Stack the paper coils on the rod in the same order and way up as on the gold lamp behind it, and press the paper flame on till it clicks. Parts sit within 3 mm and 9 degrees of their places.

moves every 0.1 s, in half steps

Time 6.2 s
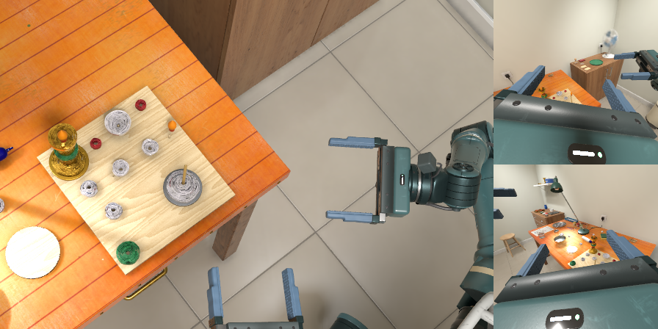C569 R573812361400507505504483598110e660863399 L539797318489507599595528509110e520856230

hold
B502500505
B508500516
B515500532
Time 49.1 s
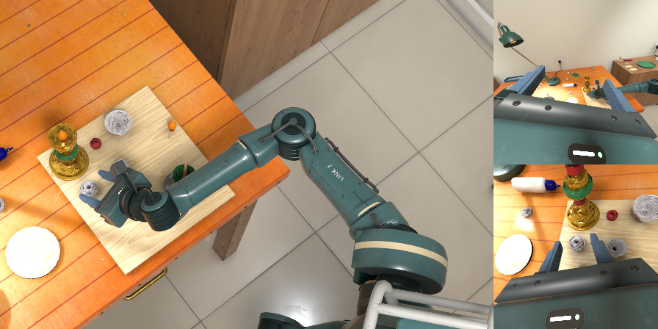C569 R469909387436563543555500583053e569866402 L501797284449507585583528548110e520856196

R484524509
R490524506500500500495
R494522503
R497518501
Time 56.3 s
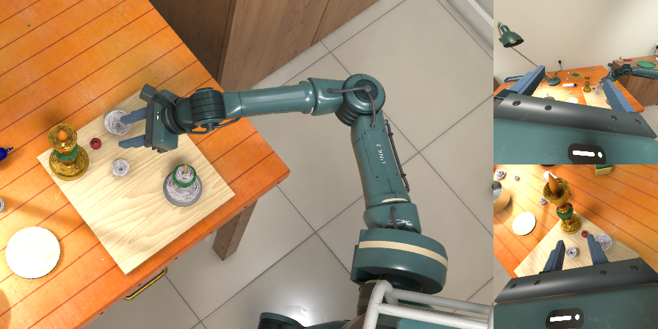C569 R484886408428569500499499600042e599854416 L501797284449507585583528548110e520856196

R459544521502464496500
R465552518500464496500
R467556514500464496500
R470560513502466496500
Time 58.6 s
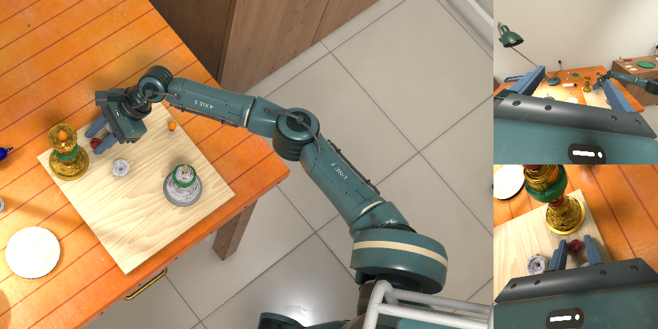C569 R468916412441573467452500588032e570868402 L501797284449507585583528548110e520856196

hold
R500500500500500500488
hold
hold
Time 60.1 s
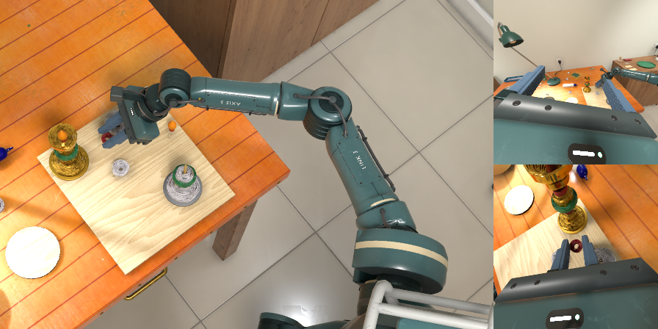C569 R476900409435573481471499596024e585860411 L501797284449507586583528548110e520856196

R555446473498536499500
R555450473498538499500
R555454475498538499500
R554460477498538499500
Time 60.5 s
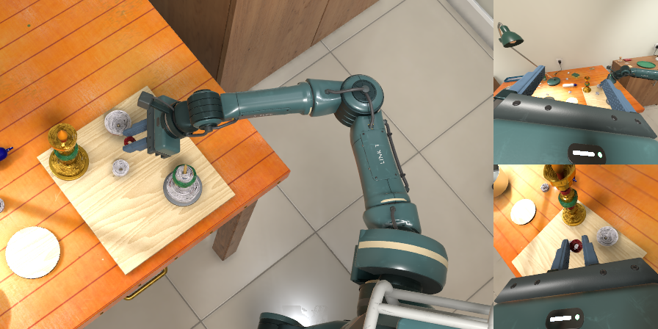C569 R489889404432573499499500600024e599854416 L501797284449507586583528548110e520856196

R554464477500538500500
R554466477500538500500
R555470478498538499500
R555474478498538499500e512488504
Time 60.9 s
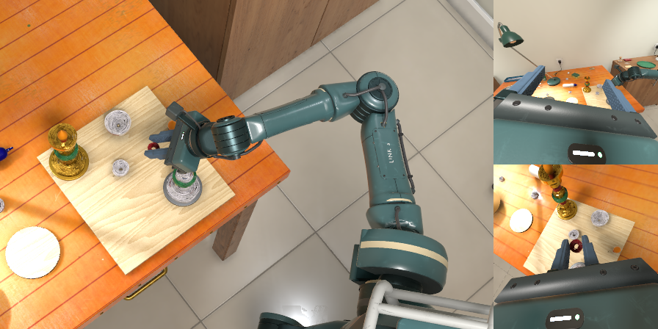C569 R501882399434573519527500596024e605852417 L501797284449507586583528548110e520856196

R554476479498538499500e504488500
R553478478499536497500e496492498
R544484483501530498500e491496500
R529488488500522500500e490494497
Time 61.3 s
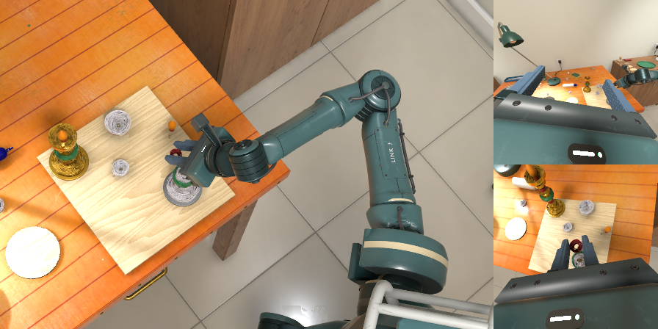C569 R511878395441573534550500587024e606850417 L501797284449507585583528548110e520856196

R515494494498512499500
hold
hold
hold
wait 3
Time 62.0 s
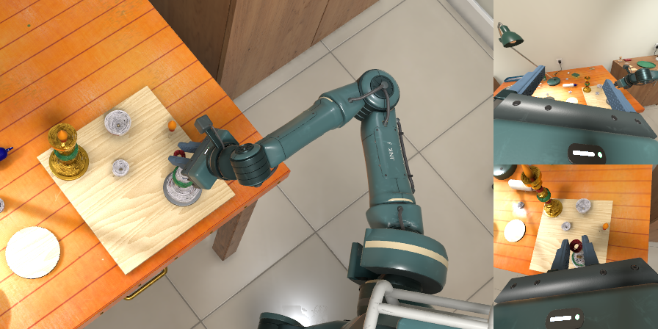C569 R512877394442573536553500585024e605850417 L501797284449507585583528548110e520856196

R507504492
R514506487
R517506486
R514508487
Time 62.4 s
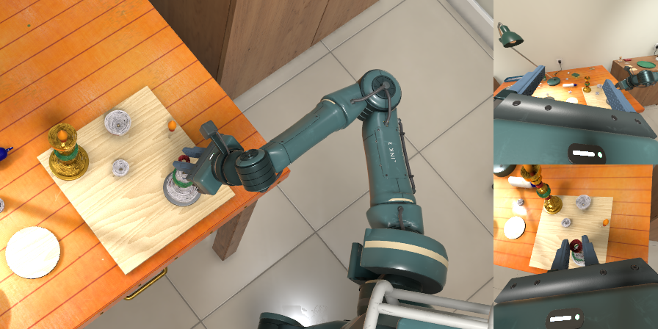C569 R515878392442573536553500585024e606850417 L501797284449507586583528548110e520856196

R507508490
R504510497
R501510498
R500512500
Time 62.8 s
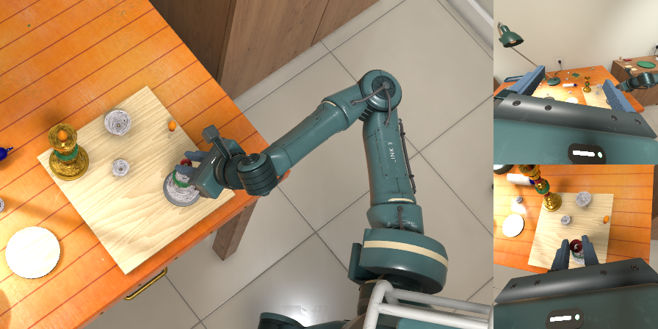C569 R516881391442573536553500585024e606850417 L501797284449507585583528548110e520856196

R500518500
R500526500
R501540498
R500546500
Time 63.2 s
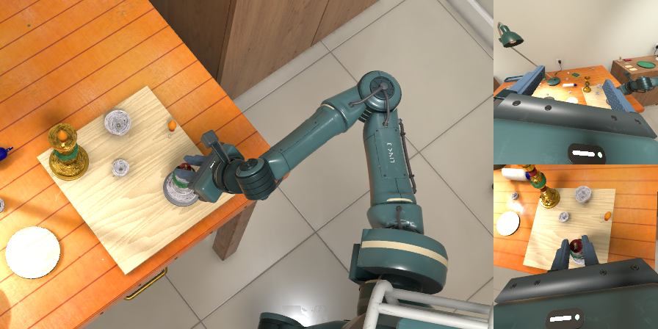C569 R516888391442573536553500585024e607852417 L501797284449507585583528548110e520856196

R500536500
R501518498
R501506498
hold
hold
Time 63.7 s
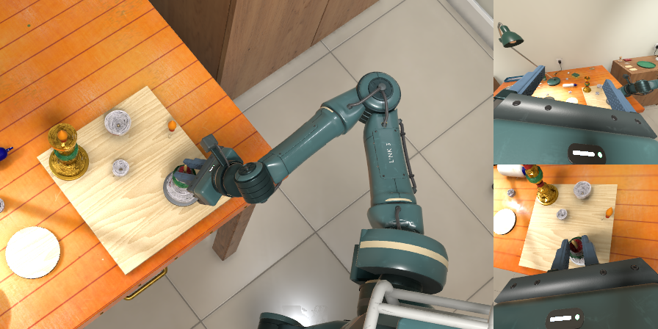C569 R516891391442573536553500585024e607853417 L501797284449507585583528548110e520856196

R501502498500500500513
hold
hold
hold
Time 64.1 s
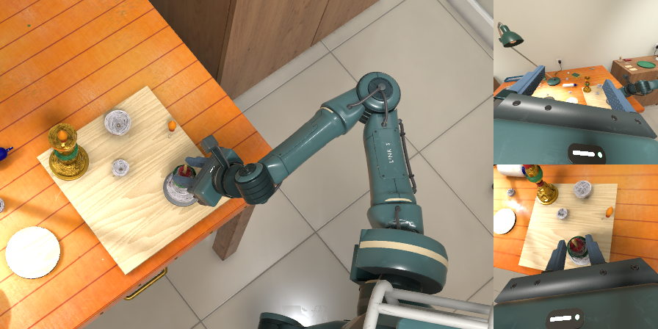C569 R516891391442573536553500585037e607853417 L501797284449507585583528548110e520856196

R503486499
R508464498
R504448493500494500500
R494442490500486500500
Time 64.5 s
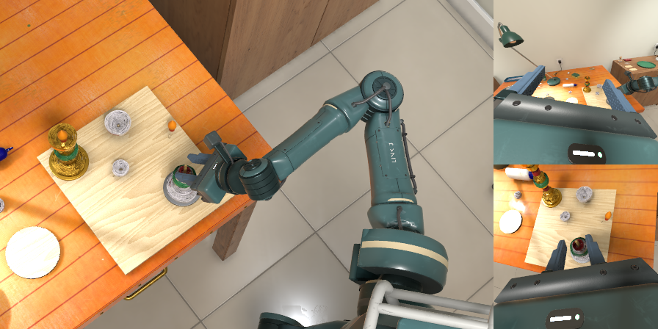C569 R516883389441573534550500587037e608851417 L501797284449507585583528548110e520856196

R482452490499478502503
R475468491501468503500
R471480491500464504500
R468482492500462504500
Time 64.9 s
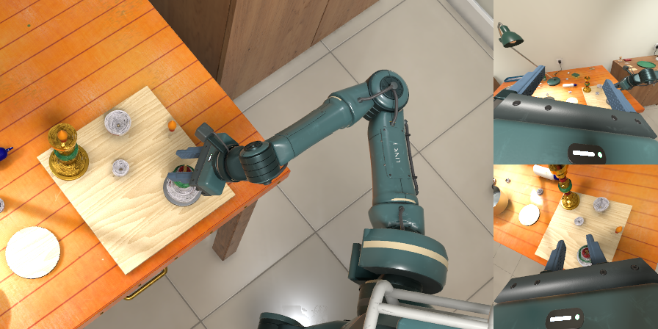C569 R511876387433572519528501596040e610850417 L501797284449507585583528548110e520856196

R465482493500462504504
R465482493498462504500
R465482493498462504500
R466482491500462504500
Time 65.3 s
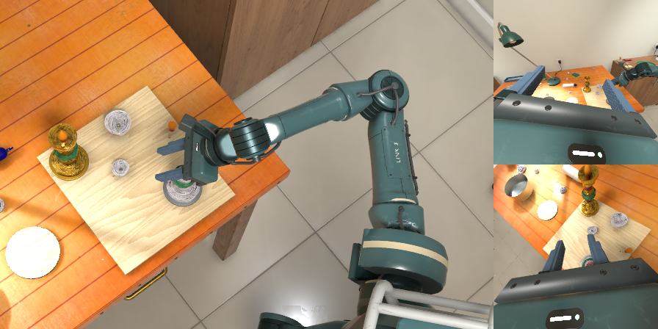C569 R503872386429570498499502600044e610850417 L501797284449507585583528548110e520856196

R468484492500462504505
R469488494500460504500
R471492495500460504500
R471496498500462504500e479496497 Le499500502
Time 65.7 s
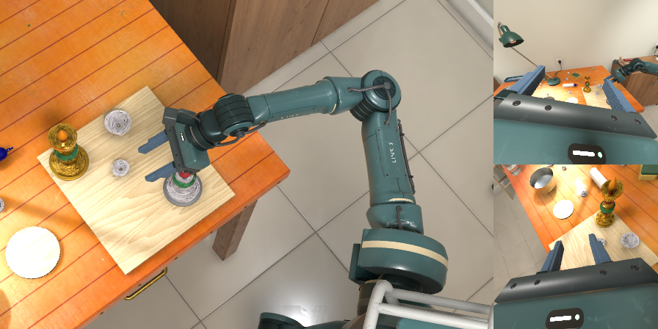C569 R497870385430568476470502595049e606851417 L501797284449507585583528548110e520856196

R473502499500462504504
R477506501500462504500
R474530511500466504500
R468562526500474504500
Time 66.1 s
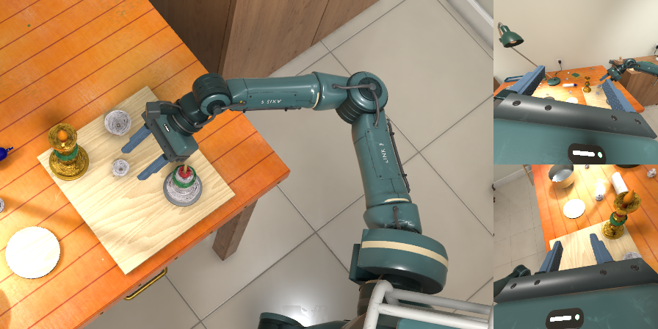C569 R490875386437566458446502584053e600852416 L501797284449507585583528548110e520856196

R472588535501482503500
R481598540502486501500
R489598542501488503500
R491600541501488503500
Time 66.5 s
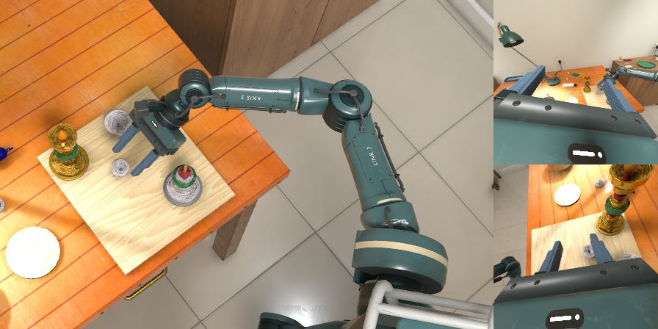C569 R487896395441565452437501578053e594858415 L501797284449507585583528548110e520856196

R493588535502488501500
R493566526502492501500
R496538516500496500500
R499516506500498500500
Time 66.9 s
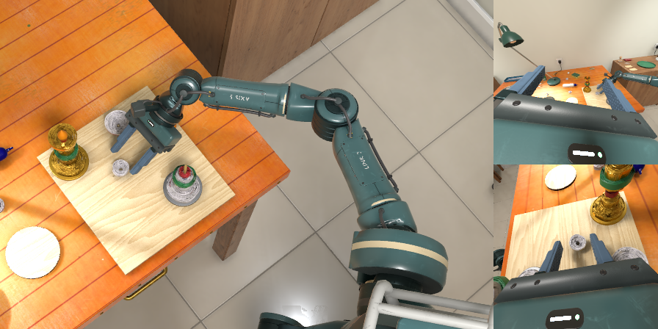C569 R485908400444565448433501574053e589864412 L501797284449507585583528548110e520856196

hold
hold
hold
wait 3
R490512493
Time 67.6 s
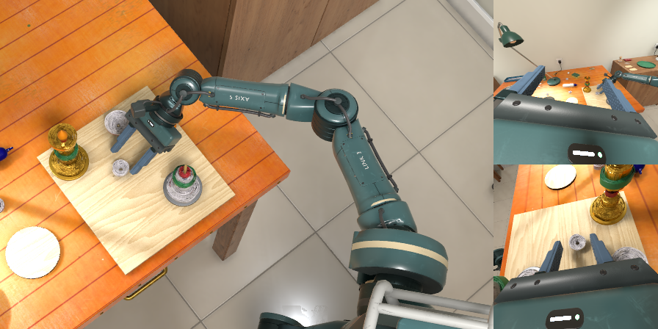C569 R485908400444565449433500574053e589864412 L501797284449507585583528548110e520856196

R483526486500500500492
R486532488
R494528494
R499516497
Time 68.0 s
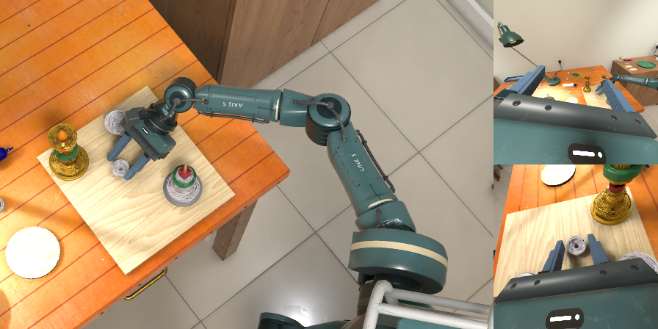C569 R483914398444565449433500574045e586867411 L501797284449507585583528548110e520856196

hold
hold
R499500502500500500488
hold
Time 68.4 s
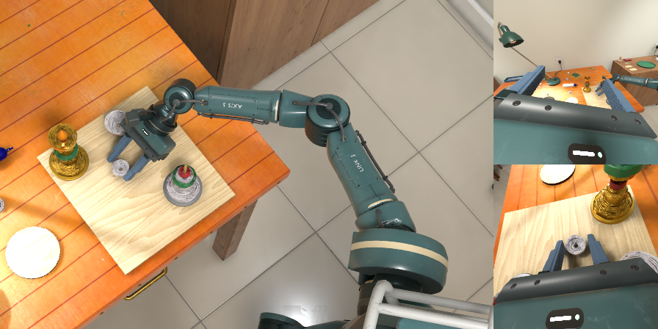C569 R483915398444565449433500574039e586867411 L501797284449507585583528548110e520856196

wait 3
R500500500500500500496
hold
hold
R500476500
R502452501500502500500
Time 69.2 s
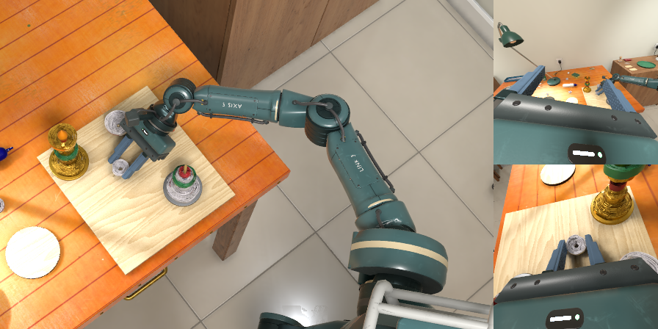C569 R482913398444565449433500574036e586867411 L501797284449507585583528548110e520856196

R507442504500512500500
R512442507500524500500e541464520
R515442510500530500500e549460520
R515442510500534500500
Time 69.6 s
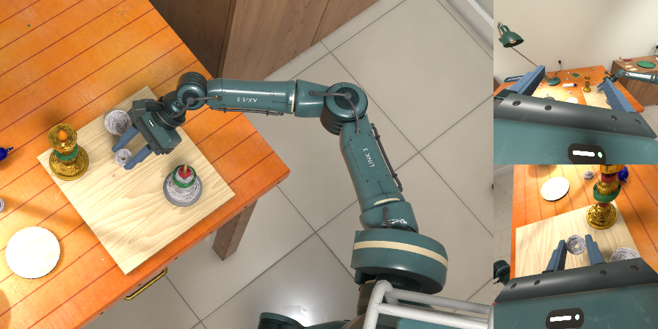C569 R485900399436565458445500583036e594859415 L501797284449507586583528548110e520856196

R517444511500536500500
R518446510498536499500
R519448508498536499500
R519454506500538500500
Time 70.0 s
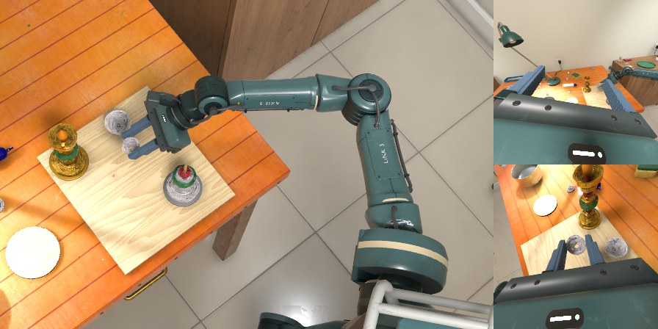C569 R489888401427565477470500595036e604854417 L501797284449507586583528548110e520856196

R523460503500538500500
R525466500500538500500
R527470496498536499500
R529474493498536499500
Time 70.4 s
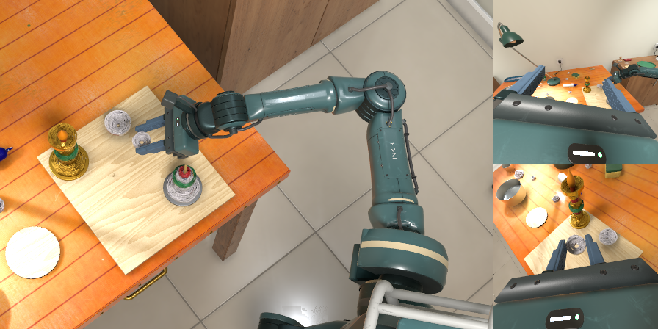C569 R494880401424565498497500600036e609851417 L501797284449507586583528548110e520856196

R534480491500538500500
R536484488500538500500
R538488484498538499500
R537494482498536499500
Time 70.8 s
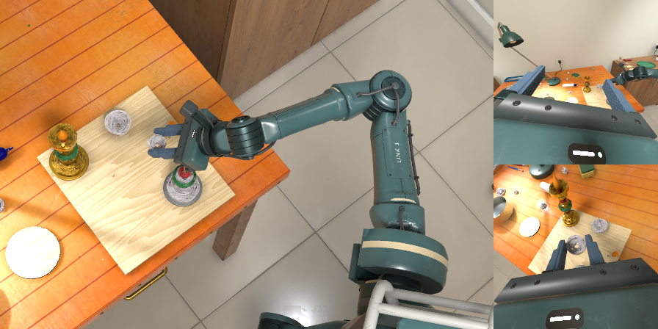C569 R502876399426565519526500597036e611851417 L501797284449507585583528548110e520856196

R538498480501536498500
R538500480501536498500
R530500482500528500500
R520502488500518500500
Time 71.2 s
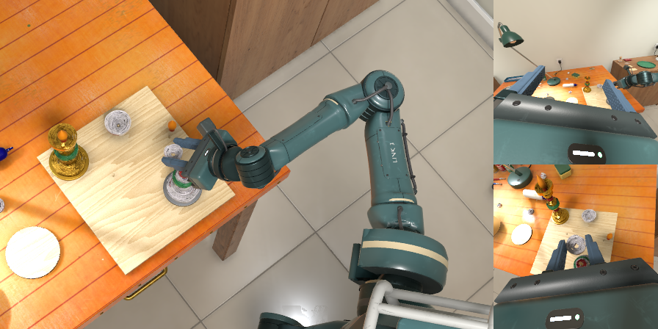C569 R510876394433564537549500587036e607851417 L501797284449507585583528548110e520856196

R512502495498510499500
hold
hold
hold
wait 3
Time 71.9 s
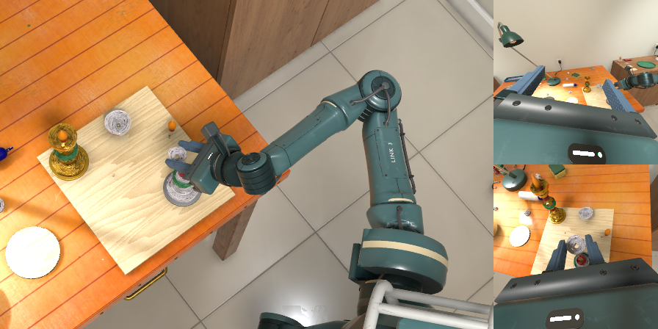C569 R511876394435565540552500585036e606851417 L501797284449507585583528548110e520856196

R507504495
R517506489
R522508489
R518508492
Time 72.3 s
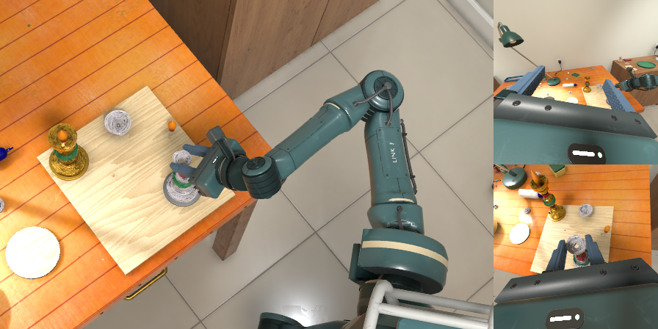C569 R514877392435565540552500585036e608851417 L501797284449507585583528548110e520856196

R512508495
R505508496
R501510498
R500512500
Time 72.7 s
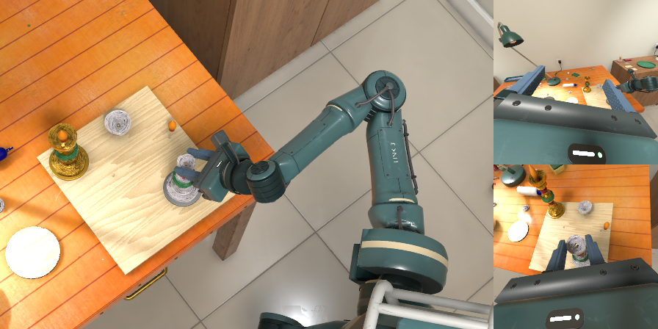C569 R516879391435565540552500585036e609851417 L501797284449507585583528548110e520856196

R500514500
R500520500
R500530500
R500534500
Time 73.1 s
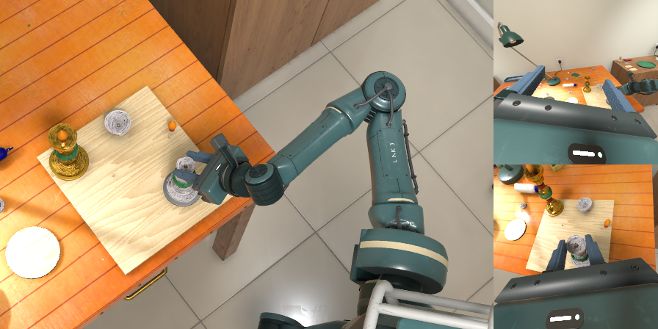C569 R516884391435565540552500585036e609852417 L501797284449507585583528548110e520856196

R502526501
R500516500
R501508498
hold
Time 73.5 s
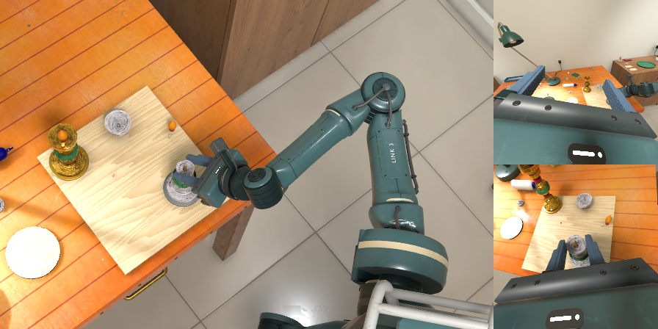C569 R516888391435565540552500585036e609853417 L501797284449507585583528548110e520856196

hold
R500502500500500500513
hold
hold
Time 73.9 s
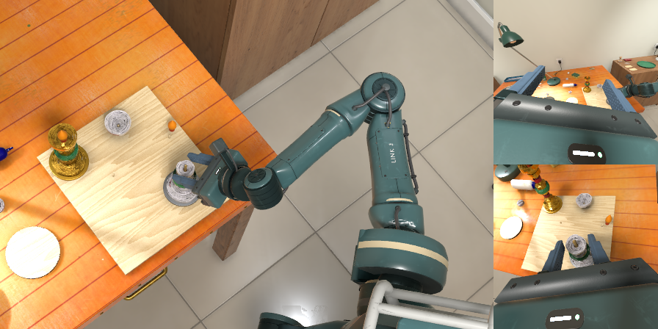C569 R516888391435565540552500585049e609853417 L501797284449507585583528548110e520856196

hold
R501496498
R505480498
R505462498500500500504
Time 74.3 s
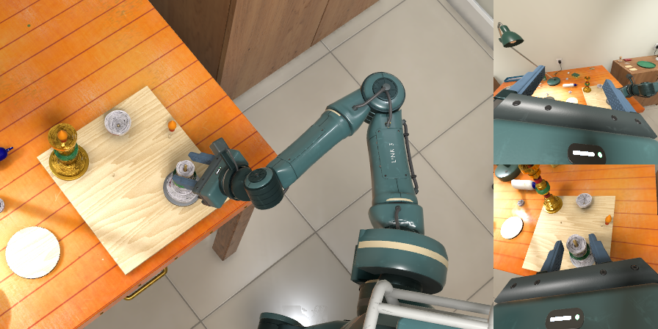C569 R516886391435565540552500585049e610853417 L501797284449507585583528548110e520856196

R492452511500496500500
R472456530500492500510
R451476548502490501500
R435498560501486503506
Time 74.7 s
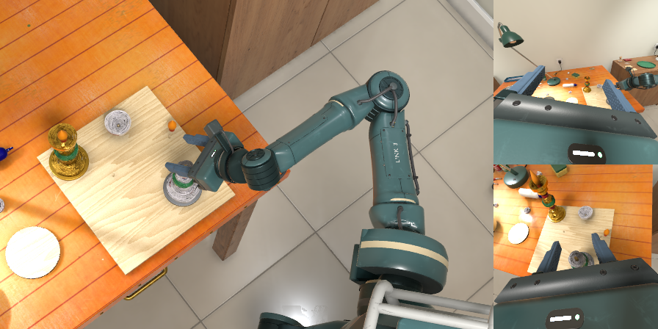C569 R511878397433564537548500588059e610851417 L501797284449507585583528548110e520856196

R430510567501484503500e491498500
R430516567501484503508e486498501
R432528563501484503500
R436540559501482503500
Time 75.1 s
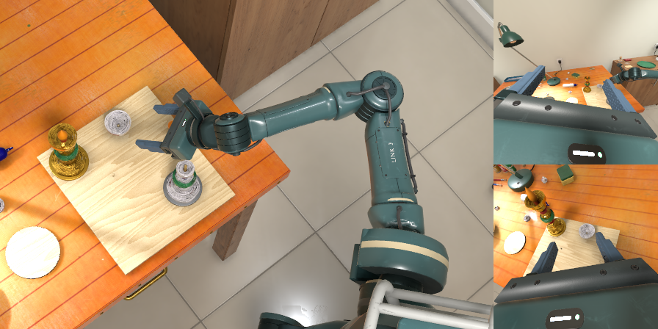C569 R496881411428563529537500593073e607852417 L501798284449507585583528548110e520856196

R446556553501488503500
R453572545
R464582533
R476584523
